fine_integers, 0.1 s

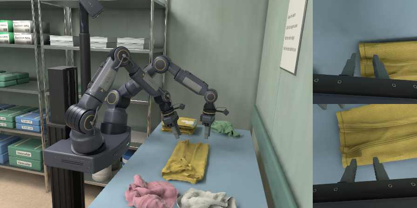R 437 144 913, 42 4 -91, -5 -100 -7, 35. L 587 203 909, -2 -1 -100, -14 -99 1, 35. Base. Camera 664 -1173 1409, -25 94 -24, 96 27 3
43661,14449,91316,-30098,988,-6640,3544,58737,20326,90941,31268,-2137,-261,3475,0,0,0

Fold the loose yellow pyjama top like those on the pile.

44181,17131,90030,-30370,457,-6986,3544,58722,19761,89947,31356,-1045,-92,3475,-22,-2,0
